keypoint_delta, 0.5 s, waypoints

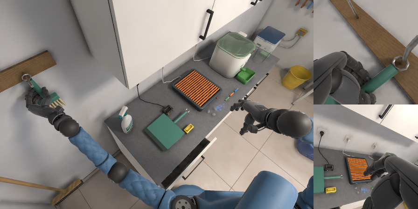R 340 582 294, -6 100 2, -4 -2 100, 86, tips 17 -4 124, 28 97 125, 6 99 125, -17 98 121. L -489 587 422, -30 -7 95, 95 8 31, 20, tips 18 -27 124, 25 -64 125, 6 -62 125, -14 -62 121. Camera 1405, 2 85 53, 100 -3 0

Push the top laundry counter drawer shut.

R539573531486503527462492491t500508500i500491500m500490500r500490500 L517502447537506511464501487t499519500i502479500m500477500r498476500
